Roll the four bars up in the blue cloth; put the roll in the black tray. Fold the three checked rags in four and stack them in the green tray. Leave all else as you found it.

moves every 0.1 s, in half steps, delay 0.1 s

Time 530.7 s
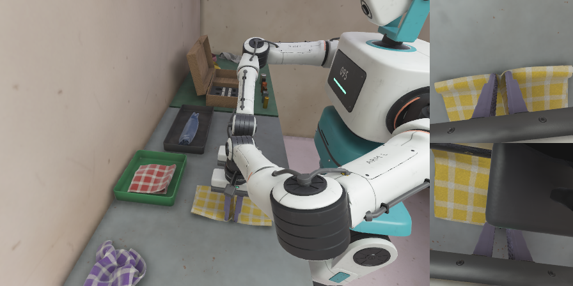C536 R520659391500600500401500515020e533561458 L516659364500600500401500515013e528565295

hold
L500502498500500500500
R500502500500500500503 L500502498500500500510
L500502498500500500495
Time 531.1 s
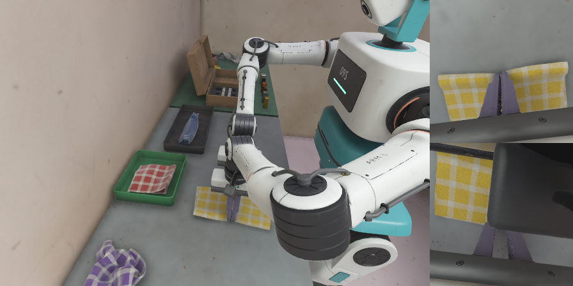C536 R520659391500600500401500515019e533561458 L516659364500600500401500515003e528565295

hold
hold
hold
hold
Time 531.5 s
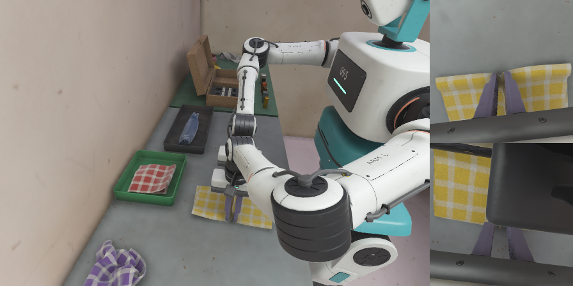C536 R520659391500600500401500515022e533561458 L516659364500600501401500515013e529565295

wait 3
R500502502500500500492
hold
hold
R498502500502500500491
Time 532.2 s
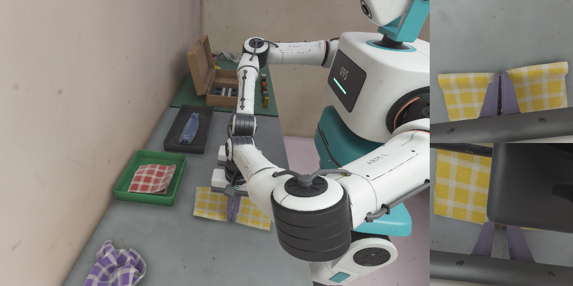C536 R520659391500600499401500515017e533561458 L516659364500600501401500515003e529565295

hold
R500502500500500500510
hold
hold
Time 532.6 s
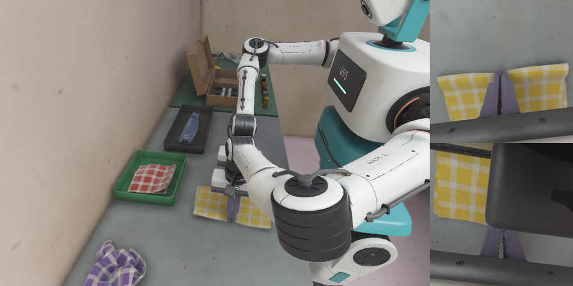C536 R520659391500600500401500515007e533561458 L516659364500600501401500515003e529565295

hold
hold
R500502500500500498493
hold
hold
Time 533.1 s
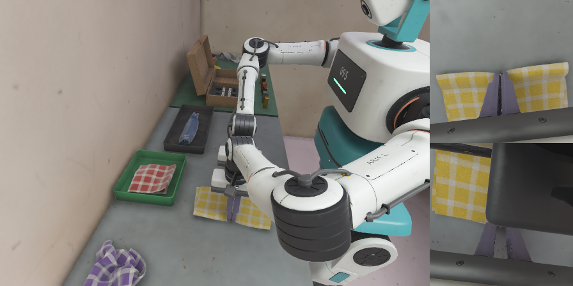C536 R520659391500600500401500515017e533561458 L516659364500600501401500515003e529565295

R500502500500500500504
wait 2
R500502500500500500495
R500500500500500500495
R500500500500500500495
hold
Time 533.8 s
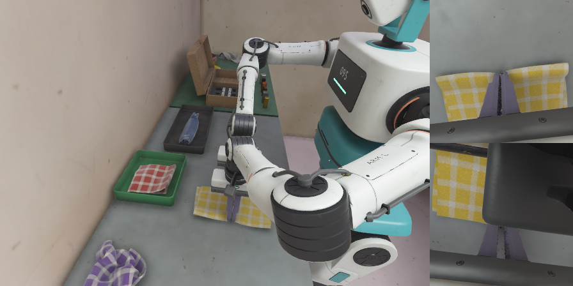C536 R520659391500600500401500515011e533561458 L516659364500600500401500515003e529565295

hold
hold
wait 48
R498486500 L500486500
R500470500e498474498 L500470500
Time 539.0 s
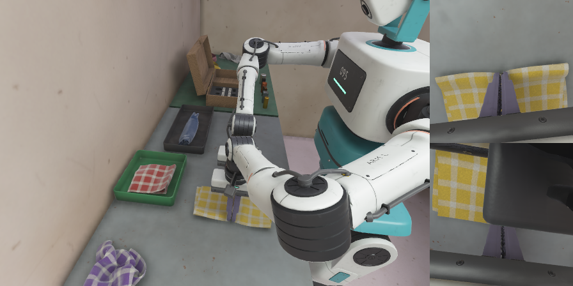C536 R520659391500600500401500515003e533561458 L516659364500600500401500515003e529565295

R500452500 L500452500
R500442500 L500444498
R498448500 L500448500
R500462500 L500462500
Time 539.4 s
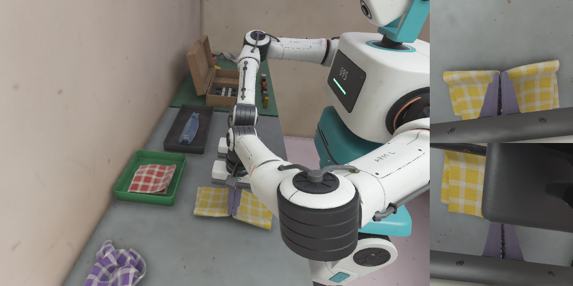C536 R520650390500600499401500515003e533555460 L516650364500600501401500515003e529561293

R500480500 L500480500
hold
L500500500
hold
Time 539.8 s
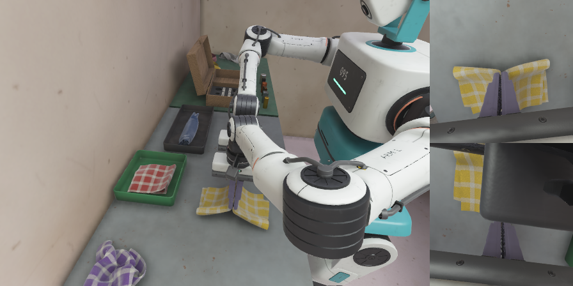C536 R520645391500600500401500515003e533552461 L516645364500600500401500515003e530558292

L500502500
R500510498 L500508500
R500520500 L500518500
R500532500 L500530500e497508506
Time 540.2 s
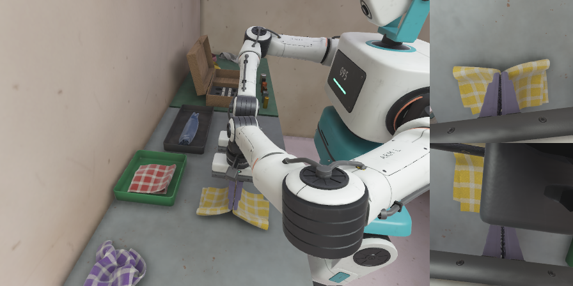C536 R520646390500600500401500515003e533553460 L516646364500600500401500515003e529559292

R500542500 L500538500
R500546500 L500540500
R500546500 L500542500
R500534500 L500532502
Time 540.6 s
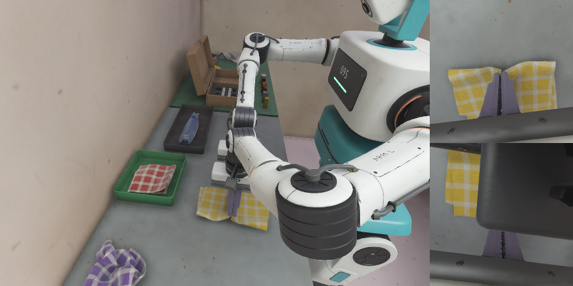C536 R520655391500600500401500515003e533558459 L516654364500600500401500515003e529562294

R500524500500500500508 L498522502
R500514502
L500504498
L500502498
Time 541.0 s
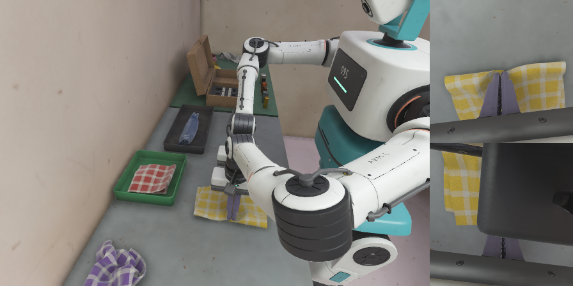C536 R520659390500600500401500515003e533561458 L516658364500600501401500515003e529564295

hold
hold
hold
hold
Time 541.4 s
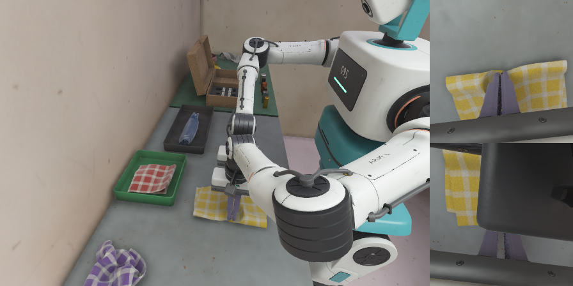C536 R520659390500600499401500515011e533561458 L516658364500600501401500515003e529564294

R500504502502500500512
hold
R500504502500500500512
R500504504500500500500
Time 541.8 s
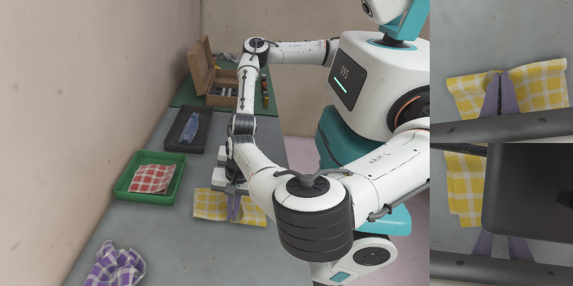C536 R520659390500600500401500515032e533561458 L516658364500600501401500515003e529564294

R498504504502500500512
hold
hold
R500504504
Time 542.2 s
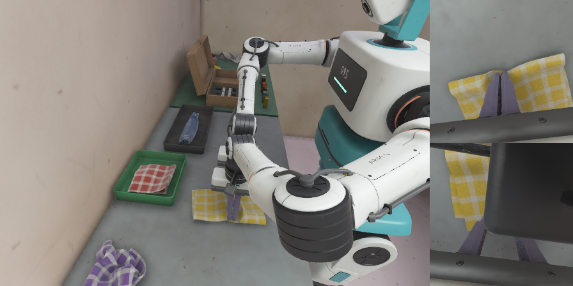C536 R520659390500600500401500515046e533561458 L516658364500600501401500515003e529564294

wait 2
R500494504500502498504
R500482504500502498507 L500500500
R500474502500500500500 L500496500
R500470500500500500509 L500488500
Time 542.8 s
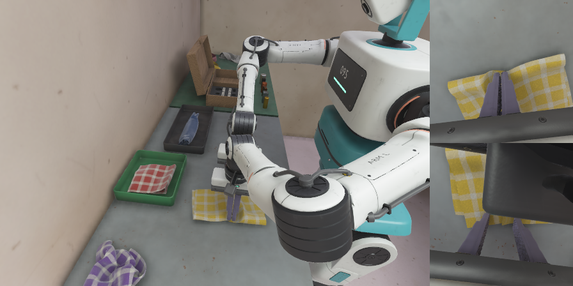C536 R520657391500600500401500516050e533560459 L516658364500600500401500515003e529564294

R500468500e500476502 L500478500e500496500
R500468502 L500470500e500482496
R500468502 L500466500e500478498
R500468502500500500505 L500464502e500478498
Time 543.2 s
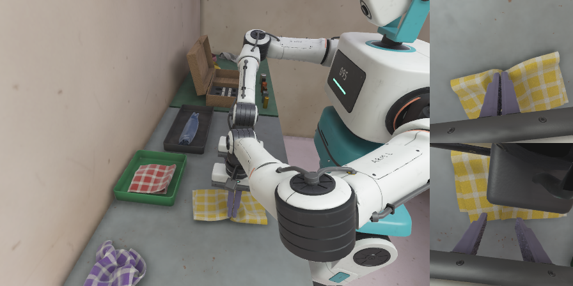C536 R520650391500600500401500516055e533555460 L516653364500600500401500515003e529562294

R502472502 L500466502
R500474500 L498468500
R500482500 L500476500
R500490502 L500484500
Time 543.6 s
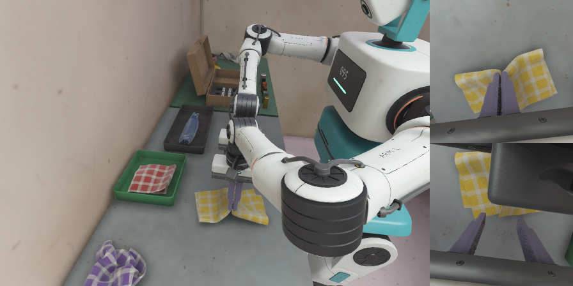C536 R520644391500600500401500516060e533551461 L516646364500600500401500515003e529558293

L500492500
R500498500500500500503
hold
hold
hold
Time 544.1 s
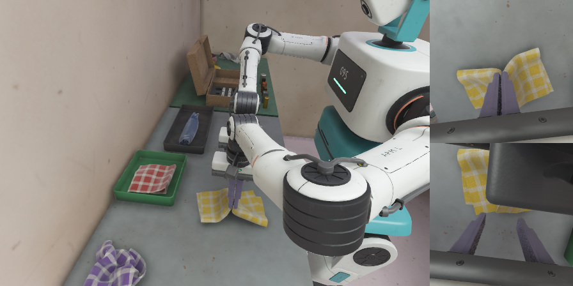C536 R520643392500600500401500516060e533551462 L516644364500600500401500515003e529557292

R500500500500500500503
hold
hold
R500500500500500500497 L496510500
R500500500500500500495 L492520501
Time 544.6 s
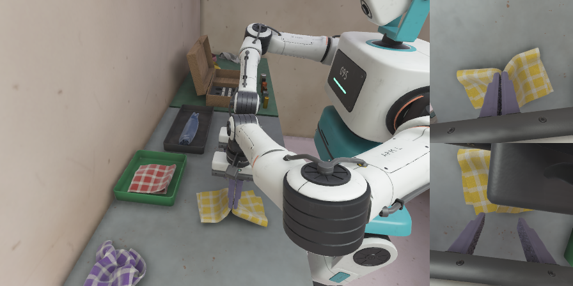C536 R520643392500600500401500516060e533551462 L516645364500600500401500515003e529557292

L492526501
L492526501500500500512
L494518501
R500500500500500500496 L498510502500500500527
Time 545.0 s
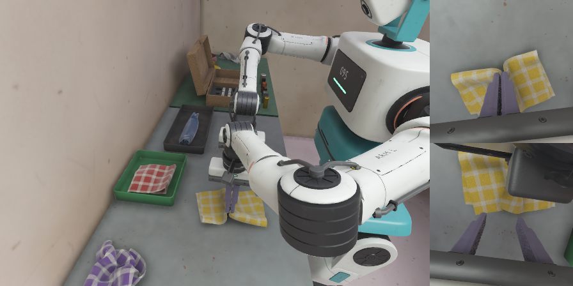C536 R520643392500600500401500516058e533551462 L514650364500600500401500515003e529560294

hold
L500500500500500500516
R500498500 L500486500
R500498500500500500496 L500470500500500500505
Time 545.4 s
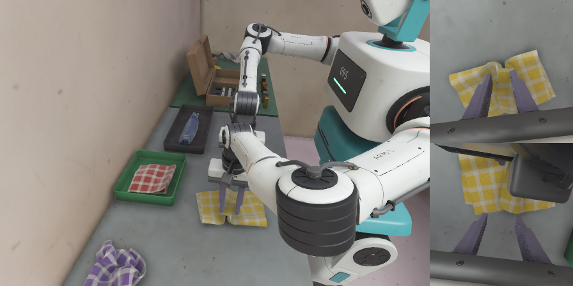C536 R520643392500600500401500516054e533551461 L514650364500600500401500515035e529561294

L500462500
L500462500500502500503
R502498500500504500500 L498474498500506500500
R504498500500510500500 L494488497500510500500
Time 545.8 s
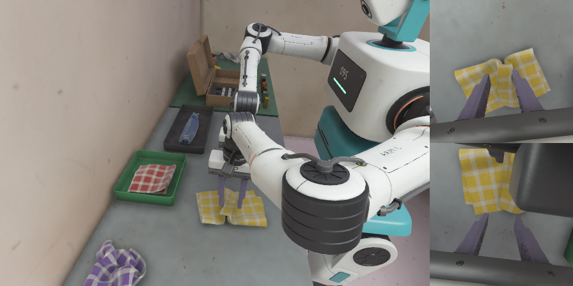C536 R520643392500600500401500516050e533551462 L514643364500600500401500516043e529557293

R508496499500520500500 L488496497500518500500
R512496499500528500500 L482496496500528500505
R514496500500534500500 L479496494500534500500e500490500
R516496498500536500500 L477498493500536500500
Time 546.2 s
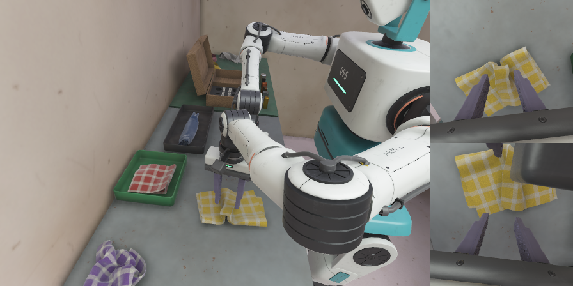C536 R522642392500600500405500532050e534550462 L511641363500600500405500532048e529556293

R516498498500538500500 L478500498500538500500
R516500498500536500500 L478502500500536500503
R517500496500536500500 L477500504500534502500
R519500492500534498503 L477500506500534502500
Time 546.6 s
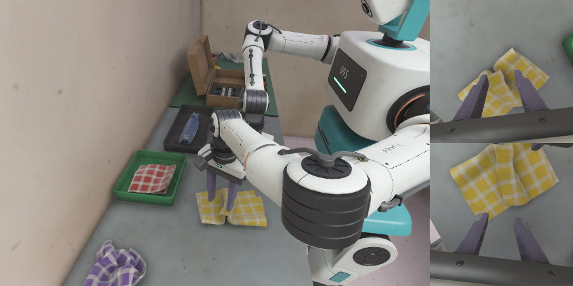C536 R526641391500600500418500557050e534549462 L506641363500600500418500557051e529556293

R519500488500534498500e499494488 L477502508500536500500
R520502486500536500504e500492486 L477504509500536500503
R520504482500536500500e498498480 L476502513500536500500
R518504482500536500500e498502480 L478502514500536500500
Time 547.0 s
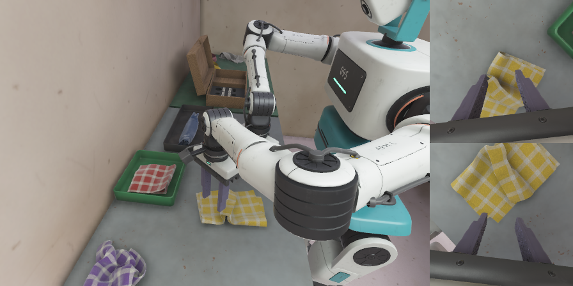C536 R530642388500600500436500577054e533548459 L501642365500600500436500577054e527556296

R514504481500534500500e498504480 L480504514500534500500
R512504481500532500500e498504480 L484504514500532502500
R508504481500532500500e500498484 L488504515502532502500
R506506481500532500503 L492506515500532500503
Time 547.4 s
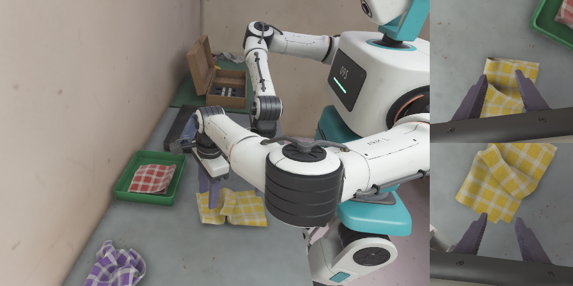C536 R533642384500600500457500590054e533548455 L497642368500600500458500591054e525556300

R504506478500532500500 L492506517500532500500e492498519
R505504476498532500504 L492504519500532500504
R502506478498530500500 L494504519500530500500
R502506478500528500500 L496506520500528500500
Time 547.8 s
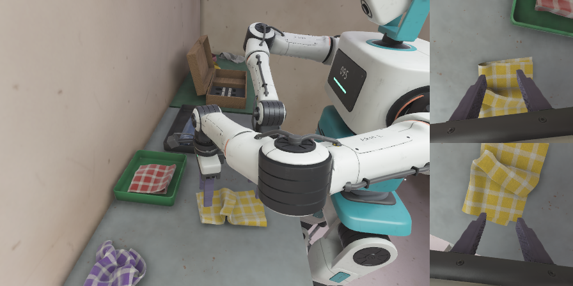C536 R534644380500600500481500598058e533549450 L495644372500600500481500598058e524557304

R502506480500526500500 L496506518502526500500
R502504482500522500500 L498506516502522500500
R500502486500516500500 L499504512500516500500
R499502490500510500503 L499502508500510502503
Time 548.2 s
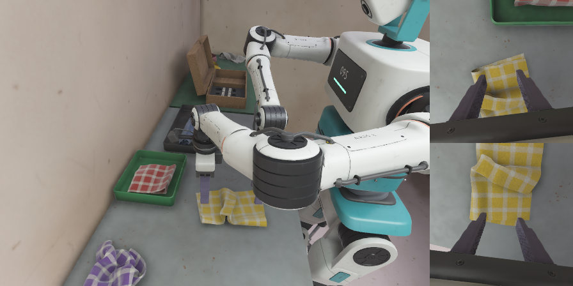C536 R535645375500600500499500600058e533550446 L495645375500600500499500600058e523558308

R500502496
L500500500500502500500
hold
hold
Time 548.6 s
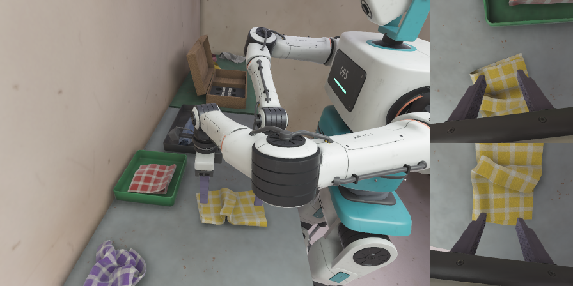C536 R535645375500600500502500600058e533551445 L494645376500600500503500600061e522558309

hold
hold
hold
hold
R500512504500498500492 L500512500500494500492
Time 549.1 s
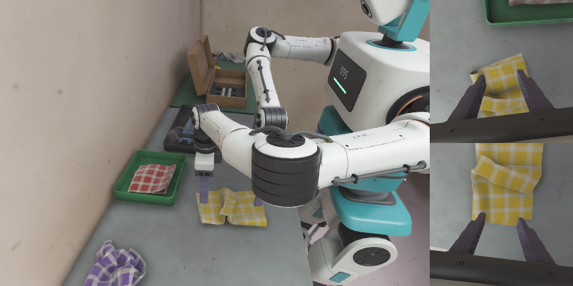C536 R535645375500600500502500600061e533551445 L494645376500600500503500600061e522558309

R501526506500492500486 L500526500500488500486
R501540510500486500500 L502540498500484500500
R501548510500484500492 L502548498500482500479
R501546510500486500500 L502546498500482500500
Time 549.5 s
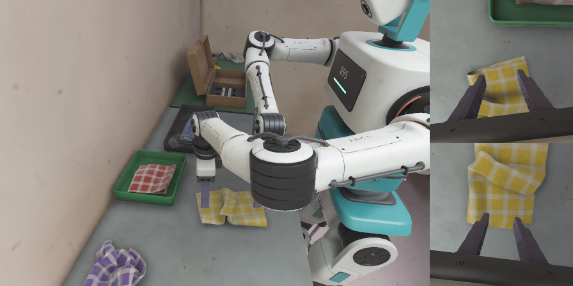C536 R535651376500600500494500600040e533554445 L495651376500600500493500600056e522561309

R499538508500490500500 L502538500500486500500
R499526506 L502526500
R500514500 L500516500
R500508498 L498508500
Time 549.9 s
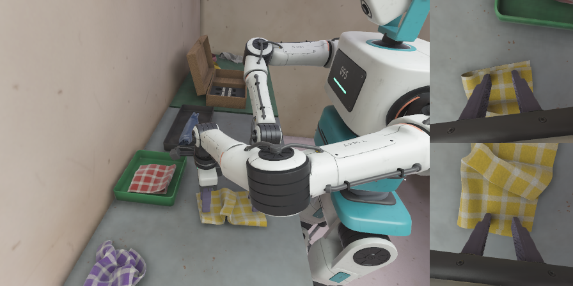C536 R535659378500600500489500599040e533559445 L495659376500600500485500599040e522565311

R502506500 L500504500
R504504500e500496500 L498502502500502500500
R508502499500504500500e500496496 L496502504500504500500
R517502496500508500500e500498496 L491502507500508500500
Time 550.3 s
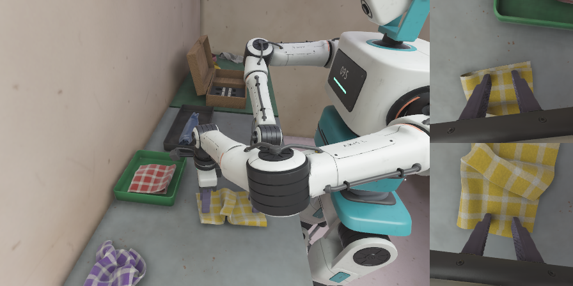C536 R535659377500600500489500599040e533559445 L495659376500600500486500599040e522566311

R523502494500510500500e501500492 L487502509500512500500
R527502493500512500500e501500490 L483502510500514500500
R529502493500514500500e501502490 L483502512500516500500
R531502493500514500500e501500490 L482502514500516500500
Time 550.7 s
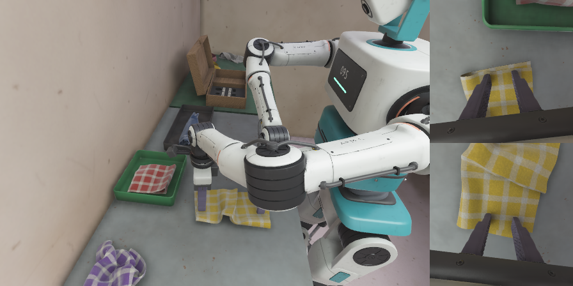C536 R540659376500600500497500600040e533558443 L492659378500600500495500600040e522566313

R531502493500514498500e501500488 L482502514500516500500
R529502493500514498500 L483502512500516500500
R525502493500512500500 L485502510500514500500
R521502494500508500500 L487502507500510502500
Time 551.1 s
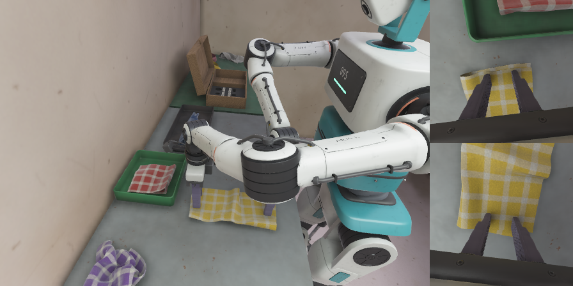C536 R545659375500600500508500600040e533558441 L488659381501600500507500600040e521567317

R514502498500506498500 L491502505502506502500
R508502499
L498502500500502500500
hold
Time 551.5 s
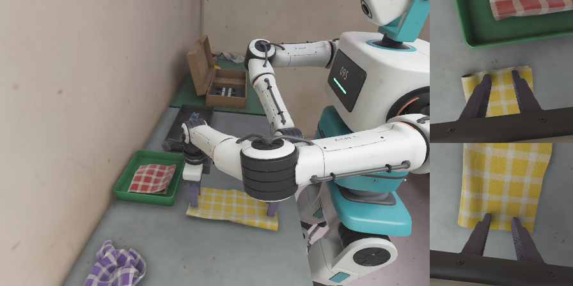C536 R547659374500600500511500599040e533559440 L487659381500600500511500599040e521567319

hold
R502496500
R502490502498500500500
R500488514488500503500
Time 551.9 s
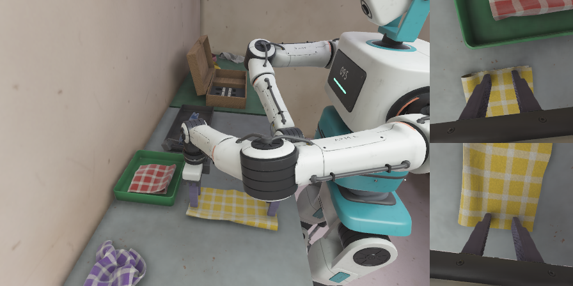C536 R548659374500600500511500599040e533559440 L487659381500600500511500599040e520567319

R501490526477500504500
R502492532473500503500
R505496531474500501500
R504502519484500500500
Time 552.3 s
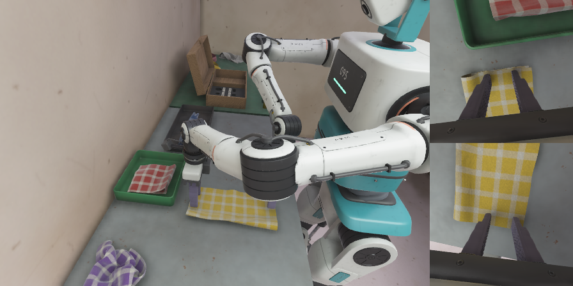C536 R548657380498599484511516598040e533557453 L487659381500600500511500599040e521567319

R501508506
R500510498
R500510498
hold
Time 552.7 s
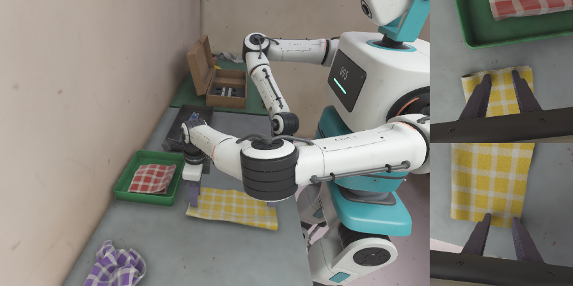C536 R549658381498598479511521597040e533558460 L487659381500600500511500599040e521567319

hold
R498504496
R497504490e497496490
R498504482
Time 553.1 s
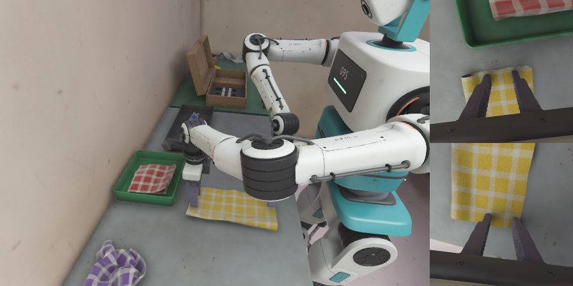C536 R549658381498598480511520597040e533558460 L487659381500600500511500599040e520567319

R498504480 L500502500
R498504480
R498504486
R499504492
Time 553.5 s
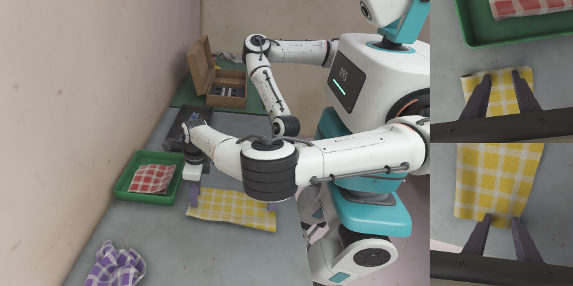C536 R548658377498598480511520597040e533558456 L487659381500600500511500599040e520568319

R498504496
hold
hold
R500490500502500500500 L500490500e500488500
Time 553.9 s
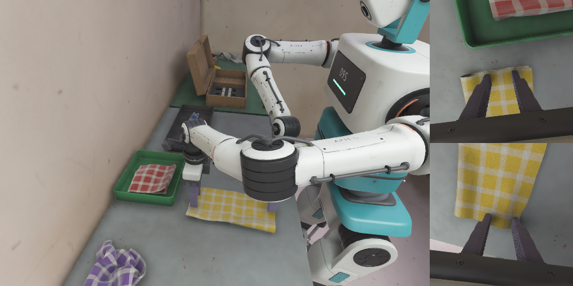C536 R548658376498598480511520597040e533559455 L487659381500600500511500599040e520568319

R500478500504500498500 L500476500e498478500
R498468498508500499500 L498466500e498478496
R500466500510500499503 L500468500500498500503
R500472502510496499500 L500474496500496500500
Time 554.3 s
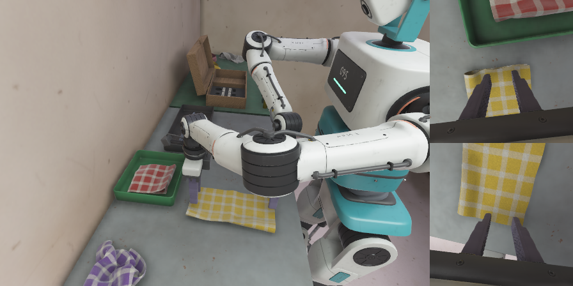C536 R548653376498599484511516598040e533555453 L487654381500600500511500599040e520564318

R499486506508492499500 L503482492500494500500
R493492511508488501500 L506488487500488500500
R490492515508484501500 L506490481500482500504
R490494517508478501500 L509490475500478500500
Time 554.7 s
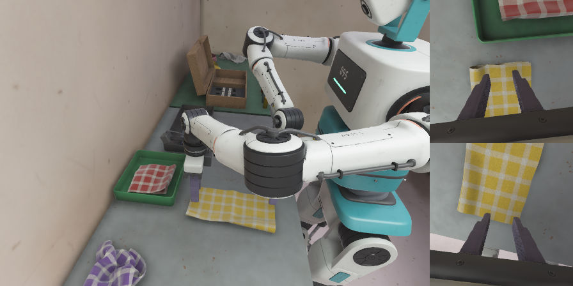C536 R547650378499600491504509599043e533552451 L488650379500600500504500600045e521562315

R488496521508474501504 L511492469500474498500
R485496523508470501500 L514494467500472498500
R483496524508468501500 L514494467500470500504
R481496522506468501500 L516494468500466500500
